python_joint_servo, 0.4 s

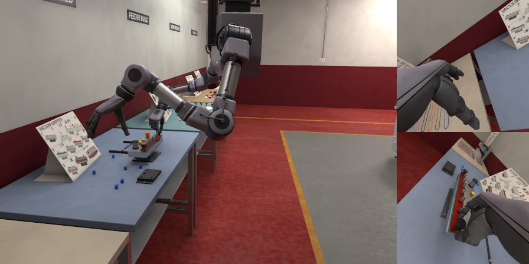R joints -9 52 83 90 -65 -78, 358 -502 120, 0 -1 -100, 51 86 -1, 16, tips 15 25 124, 22 68 125, 5 44 74, -11 40 66, -27 38 60. L joints 10 29 120 26 -90 14, 497 375 335, 0 0 -100, -100 0 0, 96, tips 15 12 123, 26 -105 124, 5 -106 125, -16 -106 122, -40 -102 103. Torso joints 689. Base. Camera 293 1498 615, -9 -97 -24, -100 9 1
right.servo_j([-0.154, 0.913, 1.449, 1.573, -1.126, -1.362])
right.gripper.move(0.016)
right.move_thumb(0.015, 0.025, 0.124)
right.move_index(0.022, 0.068, 0.125)
right.move_middle(0.005, 0.044, 0.074)
right.move_ring(-0.011, 0.040, 0.066)
right.move_little(-0.027, 0.038, 0.060)
left.servo_j([0.176, 0.514, 2.094, 0.452, -1.567, 0.247])
left.gripper.move(0.096)
left.move_thumb(0.015, 0.012, 0.123)
left.move_index(0.026, -0.105, 0.124)
left.move_middle(0.005, -0.106, 0.125)
left.move_ring(-0.016, -0.106, 0.122)
left.move_little(-0.040, -0.102, 0.103)
torso.move(0.689)
base.move(0.000, 0.000, 0.000)

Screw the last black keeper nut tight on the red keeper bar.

right.servo_j([0.207, 0.717, 1.166, 1.277, -1.768, -2.025])
right.gripper.move(0.011)
right.move_thumb(0.015, 0.029, 0.124)
right.move_index(0.022, 0.064, 0.125)
right.move_little(-0.027, 0.038, 0.059)
left.servo_j([0.174, 0.516, 2.095, 0.456, -1.566, 0.250])
